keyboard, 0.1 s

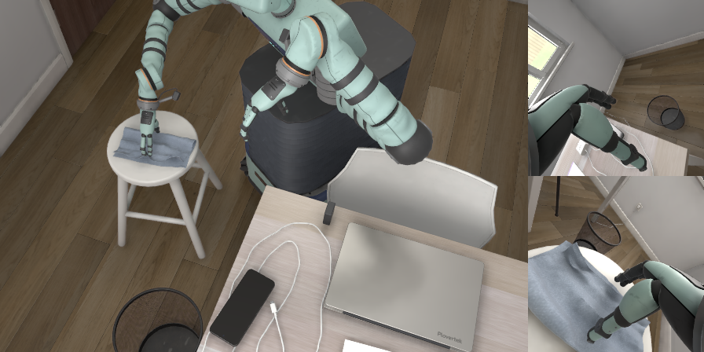R -345 1355 1031, 0 100 1, -21 0 -98, 79, tips 12 -7 104, 18 84 106, 3 87 106. L 2 836 684, 0 100 0, 81 0 59, 81, tips 13 10 103, 18 -89 104, 3 -90 105. Camera 1846, 0 83 55, 100 0 0

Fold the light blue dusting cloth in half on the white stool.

R> d1 r2 q1
